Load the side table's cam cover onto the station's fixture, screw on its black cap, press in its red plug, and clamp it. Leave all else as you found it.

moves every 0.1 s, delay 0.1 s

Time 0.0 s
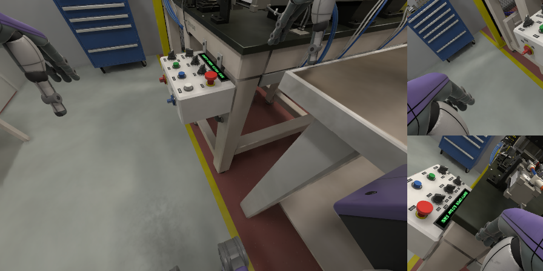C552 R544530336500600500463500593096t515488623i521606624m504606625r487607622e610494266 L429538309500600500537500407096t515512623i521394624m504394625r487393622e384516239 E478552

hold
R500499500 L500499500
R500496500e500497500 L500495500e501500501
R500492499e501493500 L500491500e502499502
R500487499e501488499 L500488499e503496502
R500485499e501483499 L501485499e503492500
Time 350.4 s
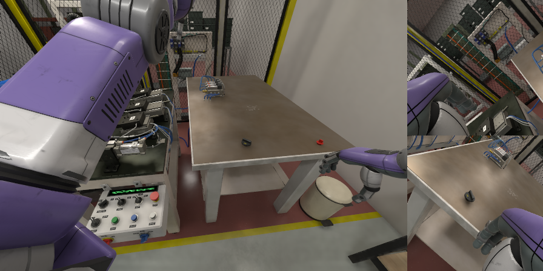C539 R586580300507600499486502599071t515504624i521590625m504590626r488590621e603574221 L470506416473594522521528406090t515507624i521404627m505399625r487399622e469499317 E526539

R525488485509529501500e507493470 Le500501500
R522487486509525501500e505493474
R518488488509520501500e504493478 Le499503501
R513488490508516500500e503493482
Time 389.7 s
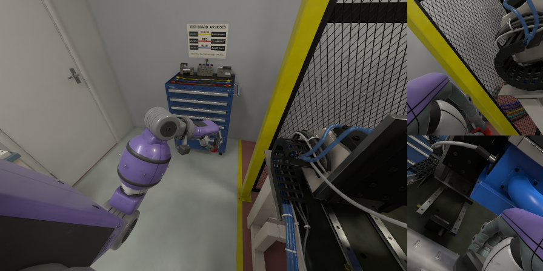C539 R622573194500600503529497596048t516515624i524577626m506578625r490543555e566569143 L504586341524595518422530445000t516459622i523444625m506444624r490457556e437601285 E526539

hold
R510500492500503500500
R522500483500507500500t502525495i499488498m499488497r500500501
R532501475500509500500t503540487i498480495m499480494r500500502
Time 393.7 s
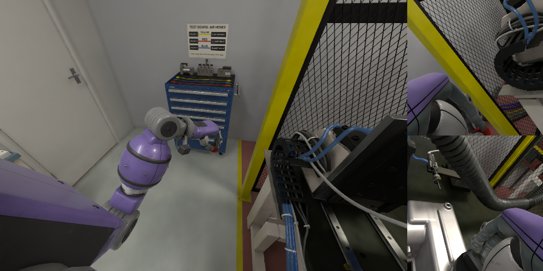C539 R689589168501600499583500555045t516516624i525576625m506577625r490543556e599550160 L504586342524595518422530445000t516459622i523444625m506443624r490457556e437601285 E526539

R501503500501548500500e486527495
R501503500501554499500e494526505
R502502500500558499500
R502502499500558499500
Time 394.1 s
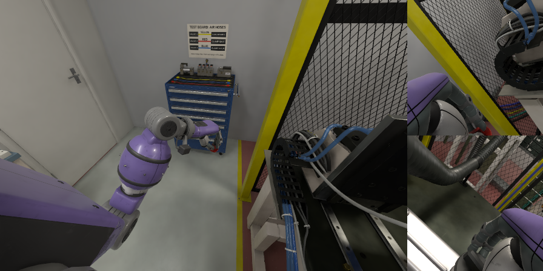C539 R689590168500600500599500488045t513516624i525576625m507578625r490543556e594559158 L504586342524595518422530445000t516459622i523444625m506443624r490457556e437601285 E526539

R502503499500559500500
R502503499500559500500t507546483i496476494m499476493e527475526
R501502498499543500500t504523495i498489498m500488497
R500502498499522500500t501500500i501500500m500499500
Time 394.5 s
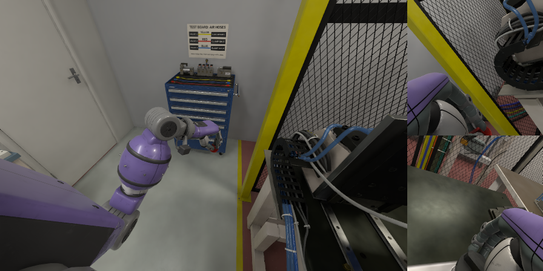C539 R690590168501600500559500420046t512517624i525576625m506579625r490543556e601554166 L504586341524595518422530445000t516459622i523444625m506443624r490457556e437601285 E526539

R499502499500506500500t501499500i500501500m500501500
R499502499t501499500i500502500m500501500
Rt501499500i500502500m500502500
Rt500498500i500503500m500503500
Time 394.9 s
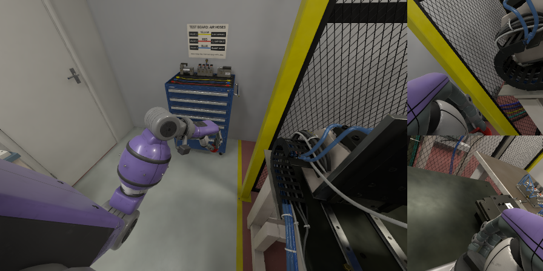C539 R690590168501600500551500414051t512513624i525578625m507580625r490543556e604551169 L504586341524595518422530445000t516459622i523444625m506443624r490457556e437601285 E526539

Rt501491500i499508500m500508500r500499504
Rt502492500i499508500r500499505
Rt502496500i499504500m500503500r500499505
Rt502501500m500499500r500499505
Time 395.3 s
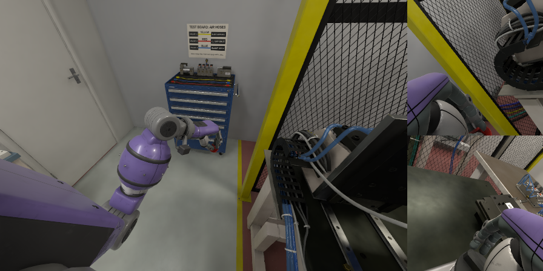C539 R690590167501600500551500414066t514506624i524586625m507588625r490542560e604551169 L504586341524595518422530445000t516459622i523444625m506443624r490457556e437601285 E526539

R500500501500485500500m500498500r500499505
R500500501500463500500
R499500499500449500500
R498499498500443500500e476518478
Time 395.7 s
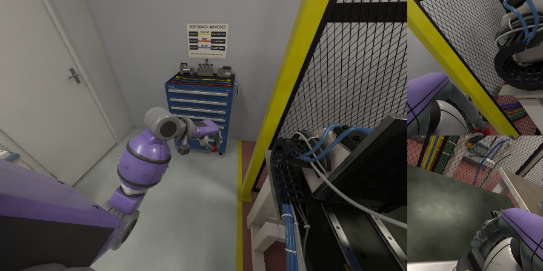C539 R690590168500600500577500436064t515507624i524586625m507586625r490541565e600555165 L504586341524595518422530445000t516459622i523444625m506443624r490457556e437601285 E526539

R499499499500443500500
R499499500500443499500
R500499500500446499500e503489497
R500499499500449500500
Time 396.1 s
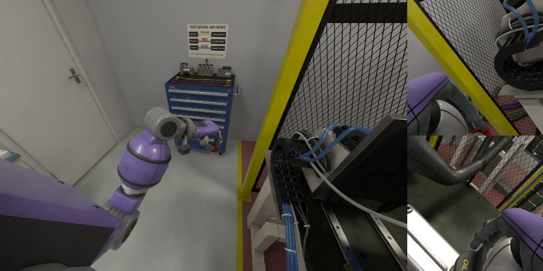C539 R689590168500600499599500512063t515507624i524586625m507586625r490541566e594560158 L504586342524595518422530445000t516459622i523444625m506443624r490457556e437601285 E526539

R500498500500456500500
R500499501501474499500
hold
R500500500500499500500
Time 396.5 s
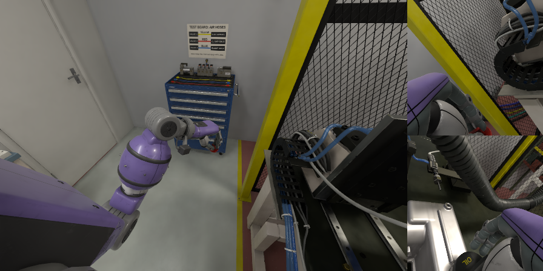C539 R689590168501600500581499559063t515507624i524586625m507586625r490541566e599552162 L504586342524595518422530445000t516459622i523444625m506443624r490457556e437601285 E526539

R500500500t500505500i500496500m500496500
Rt500506500i500495500m500495500
Rt500506500i500495500m500495500
Rt500505500i500495500m500495500
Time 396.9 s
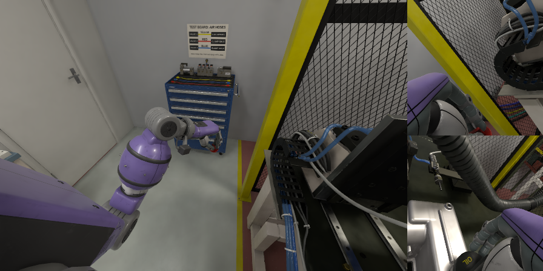C539 R689590168501600500581499559055t515512624i524582625m507582625r490541566e600552162 L504586342524595518422530445000t516459622i523444625m506443624r490457556e437601285 E526539

Rt500499500i500495500m500495500
Ri500495500m500495500
Rt500503500i499499500m500498499
Rt501522497i499491499m499490497r500500499
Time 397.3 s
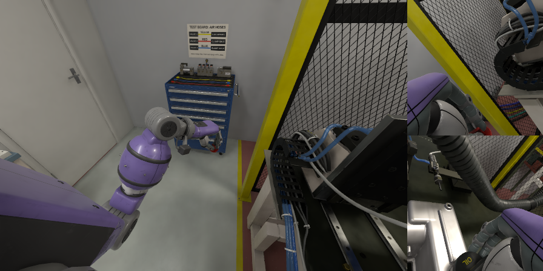C539 R689590168501600500581499559051t515512624i524577625m507578626r490541566e600552162 L504586342524595518422530445000t516459622i523444625m506443624r490457556e437601285 E526539

Rt503540490i498482496m499482494r500500497
Rt504547484i498476494m499477492 Lt502492497m500504499
R500500500500506500500r500500497
R500500500500524500500t504547482i497474493m499474491r500500497e488520492
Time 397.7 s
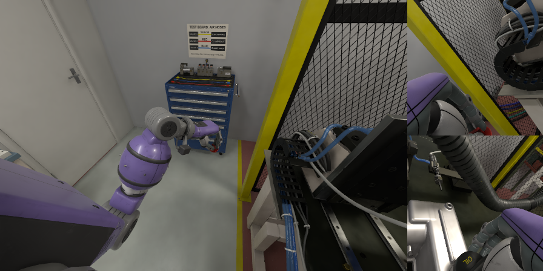C539 R689590168501600500581500558046t515516624i524576625m506578625r490541563e600552162 L504586342524595518422530445000t516459622i523444625m507444625r490457556e437601285 E526539

R501500500500541500500t505547482e483531495
R501500500500551500500r500501497
R501500500500554500500
R501501500500555499500m501475491r500501497
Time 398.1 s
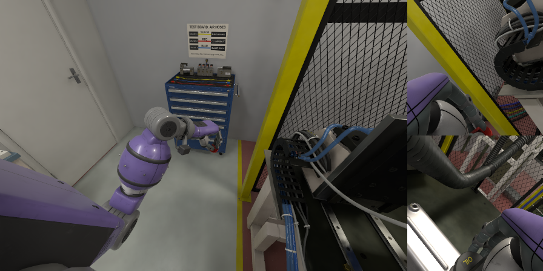C539 R689590168500600499600500503046t515516625i524576625m505577625r490541559e594561160 L504586341524595518422530445000t516459622i523444625m507444625r490457556e437601285 E526539

R501501500501557499500
R502501500501558500500
R502501500500557500500t504541486i497478494m500478493r500501499
R501500499499540500500t502518497i499491499m500490498
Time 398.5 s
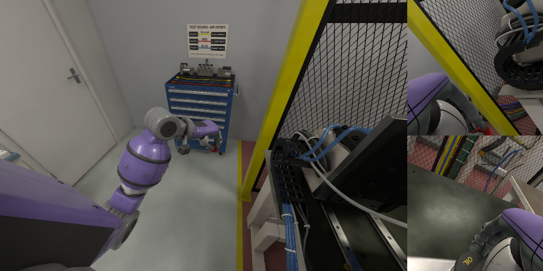C539 R690590168500600500571500430046t514516624i524576625m506578625r490542557e599559165 L504586342524595518422530445000t516459622i523444625m507444625r490457556e437601285 E526539

R500500499500518500500t502500500i500501500m499500500r500500501
R500500500500504500500t502499500i500502500m499501500r500499501
R500500500t502499500i500502500m500501500
R500500500t502499500i500502500m500502500
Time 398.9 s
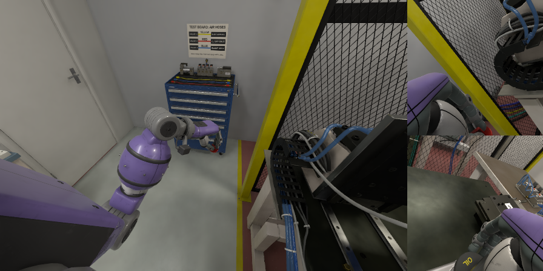C539 R690590168501600499550499414051t513513624i524578625m506579626r490542557e604554171 L504586342524595518422530445000t516459622i523444625m507444625r490457556e437601285 E526539

Rt501497500i500504500m500504500
Rt501491500i500509500m500510500r500499504
Rt500494500i499507500m500507500r500499505
Rt500497500i499503500m500502500r500499506
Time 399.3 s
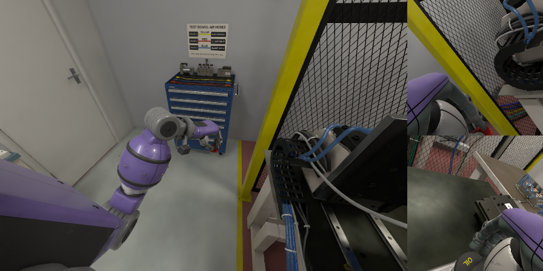C539 R690590168501600499550499414063t515507625i524585626m506587626r490541560e604554171 L504586342524595518422530445000t516459622i523444625m507444625r490457556e437601285 E526539

R500500500500498500500t500501500m500498500r500499505
R500501501501481500500
R499501501500459500500t500501500e479520477
R498500499500447500500t500501500
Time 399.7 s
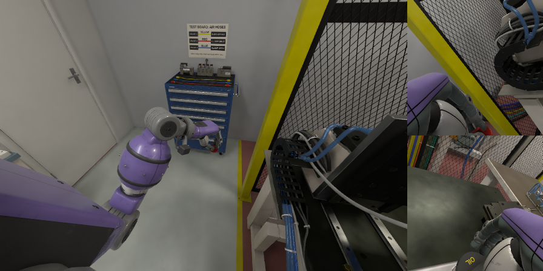C539 R690590168500600500566500425064t515507624i524586626m506586626r490540565e602556169 L504586341524595518422530445000t516459622i523444625m507444625r490457556e437601285 E526539

R498499498500444500500
R499500499500443500500
R500500500500444500500
R500500500500445500500
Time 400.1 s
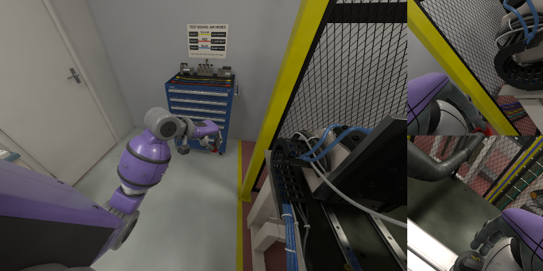C539 R689590168500600499600500496063t515508624i524586626m506586626r490540566e594562161 L504586341524595518422530445000t516459622i523444625m507444625r490457556e437601285 E526539

R499500499500447499500e516476505 Lt500492497m499504498
R499499500500459499500
R500498500500479499500
hold
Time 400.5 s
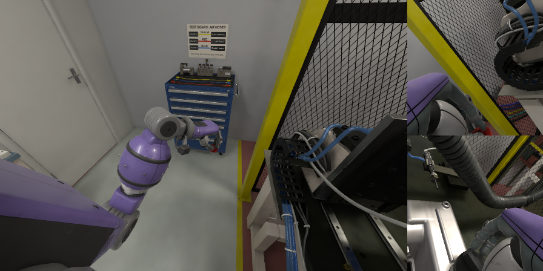C539 R689590168501600500582500558063t515508624i524586626m506586626r490540566e599555163 L504586342524595518422530445000t516459622i523444625m506444625r490457556e437601285 E526539

hold
Rt500505500i500496500m500495500
R500501500
Ri500495500m500495500
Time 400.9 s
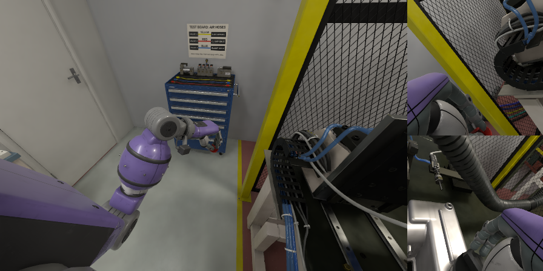C539 R689590168501600500580499559059t515510624i523584626m506583626r490540566e600553163 L504586342524595518422530445000t516459622i523444625m506444625r490457556e437601285 E526539

Rt500504500i500495500m500494500
Rt500504500i500495500
Rt500504500i500495500m500498500
Rt500499500i500499500
Rt501517497i499492498m500490497r500501499
Rt503535491i499483497m500482494r500500497
Rt505547483i498477494m500476491
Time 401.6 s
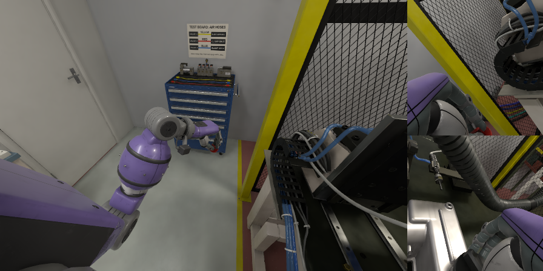C539 R689590168501600500581500559048t515515624i523577625m506578625r490540565e600553163 L504586342524595518422530445000t516459622i523444625m506444625r490457556e437601285 E526539

R500500500500511500500r500500497
R501500500500531500500t504547482i497475494m499474491r500500497
R501500500500546500500
R501500501501552500500r500501497
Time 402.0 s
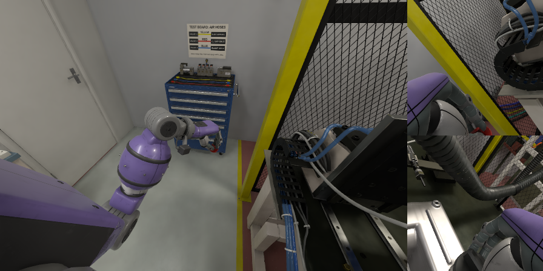C539 R689590168500600499594500534046t515516624i524576625m506577625r490540561e597557161 L504586342524595518422530445000t516459622i523444625m506444625r490457556e437601285 E526539

R501500501501553499500
R501500500501554499500r500501497e506497505
R501500500500545499500
R501500500500530500500
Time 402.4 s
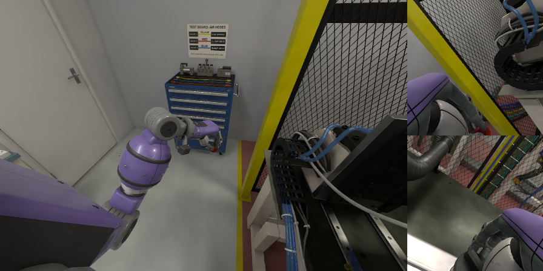C539 R689590168501600500592499460046t515516624i524576625m505577625r490541558e595561160 L504586342524595518422530445000t516459622i523444625m506444625r490457556e437601285 E526539

R501500500500516500500t506547482r500501499
R500500499500512500500
R500500499500511500500
R500500499500510500500
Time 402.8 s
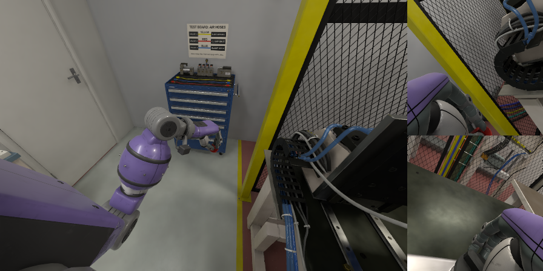C539 R690590168501600500578499438046t513516624i524576625m506578625r490542556e598558163 L504586342524595518422530445000t516459622i523444625m506444625r490457556e437601285 E526539

R500500499500510500500
R500500499500511500500
R500500499500510500500t510547482r500501499
R500500499500507500500
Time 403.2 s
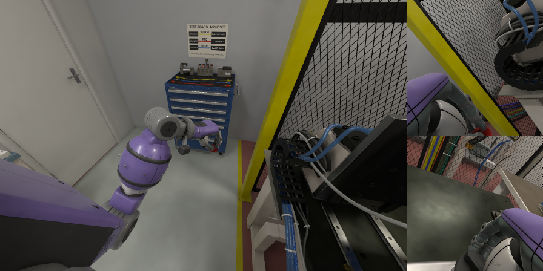C539 R690590168501600500569499427046t511516624i525575625m506578625r490542556e600557165 L504586341524595518422530445000t516459622i523444625m506444625r490457556e437601285 E526539

R500500499500505500500
R500500499500504500500
R500500499500504500500t511547481
R500500499500504500500
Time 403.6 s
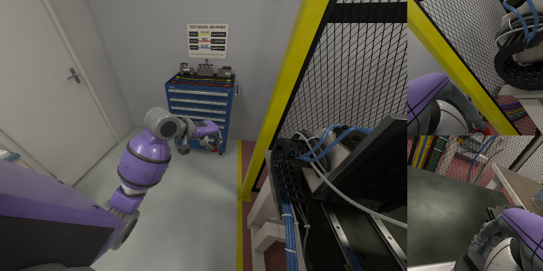C539 R690590168501600500564500423046t512516624i525575625m506578625r490543555e601555167 L504586341524595518422530445000t516459622i523444625m506444625r490457556e437601285 E526539

R500500499500504500500
R500499500500505500500
R500499500500505500500t512548481
R500500500500504500500
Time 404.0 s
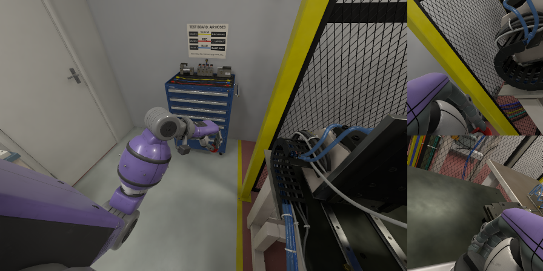C539 R690590168500600500560500420046t512516624i525575625m506577625r490543555e602555167 L504586341524595518422530445000t516459622i523444625m506444625r490457556e437601285 E526539

R500499500500504500500
R500499500500505500500
R500500500500505500500
R500499500500504500500
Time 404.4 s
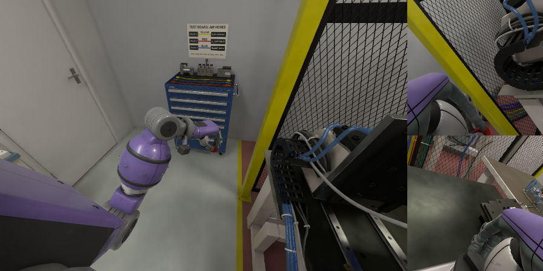C539 R690590168500600500556500417046t513516624i525575625m506577625r490543555e603554168 L504586342524595518422530445000t516459622i523444625m506444625r490457556e437601285 E526539

R500499500500504500500
R500500500500505500500
R500500500500505500500t513548481i496476493
R500499499500505500500
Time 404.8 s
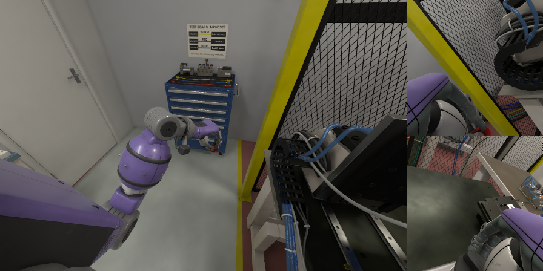C539 R690590168501600500552500415046t512516624i525575625m506578625r490543555e604553169 L504586342524595518422530445000t516459622i523444625m506444625r490457556e437601285 E526539

R500500500500500500500
hold
hold
Rt503545482
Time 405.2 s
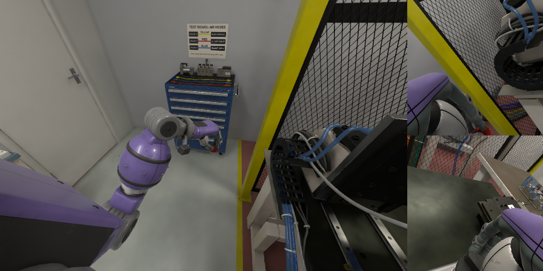C539 R690590168501600500553500415042t524519624i523574625m505577625r490543555e604553169 L504586342524595518422530445000t516459622i523444625m506444625r490457556e437601285 E526539

Rt496542483 Lt500492498m500505498
R499499500500500500500t490537485i498477493m500474490
R498499500
Rt486535486
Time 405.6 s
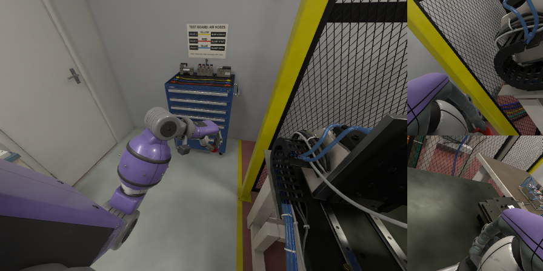C539 R691590168501600500553499415033t532526622i522572625m504575625r490543555e604553170 L504586342524595518422530445000t516459623i523444625m506444625r490457556e437601285 E526539

Rt485535486 Lt500491497
Rt483535485i500479494
Rt492519495i500489498m501487496
Rt501500500i499501500m500499500
Rt501499500i499502500m500501500
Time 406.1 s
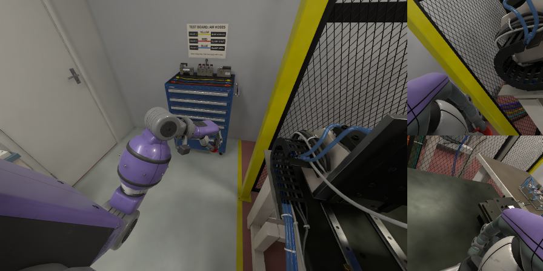C539 R691590168502600500552499415033t531525623i523571625m503576625r490543555e604552170 L504586342524595518422530445000t516459623i523444625m506444625r490457556e436601285 E526539

Rt500499500i499502500m500501500
Rt499499500i499501500m500501500
Rt499498500i499501500m500501500
Rt492487501i500508500m501508500r500498504
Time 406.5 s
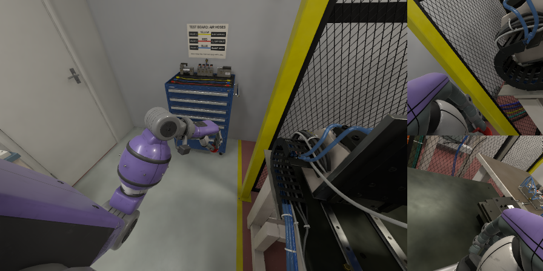C539 R691590168501600500552499415039t533523623i522575625m503579625r490543555e604553170 L504586342524595518422530445000t516459623i523444625m506444625r490457556e437601285 E526539

Rt486480501i501515500m502514499r500497506
Rt483483501i501514500m502510500r500498507
Rt490494500i501505500m502502500r500499506
Rt496501500i501497500m501496500
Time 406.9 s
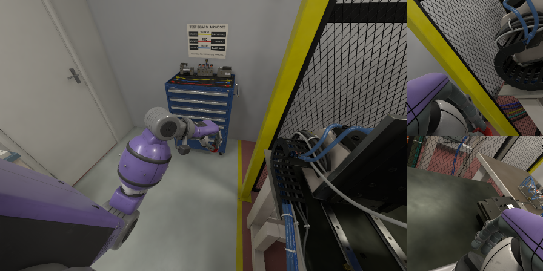C539 R691590168501600500552499415069t520505624i523589625m505591625r490540561e604553170 L504586342524595518422530445000t516459623i523444625m506444625r490457556e437601285 E526539

Rt499503500r500500503
hold
hold
R499493498
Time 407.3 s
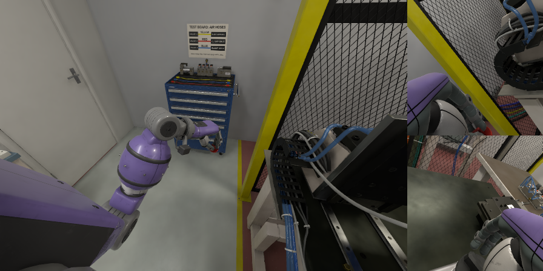C539 R690590168501600500553499415065t516507624i524586625m506587625r490540566e604553170 L504586342524595518422530445000t516459623i523444625m506444625r490457556e437601285 E526539

R498481495
R496473497500497500500
R494473503500491501500
R492480508500486501500
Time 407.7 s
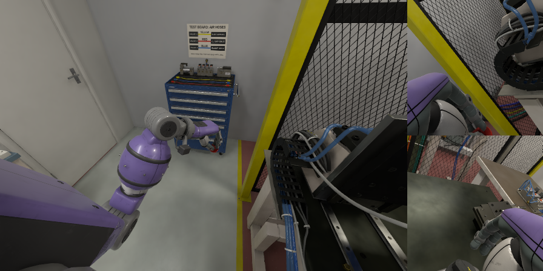C539 R689582167501600500555500417065t516507624i524586625m506587625r490540566e604552169 L504586342524595518422530445000t516459623i523444625m506444625r490457556e437601285 E526539

R491489512500483500500
R491495513500482500500
R491497514500481500500
R490498514500481500500
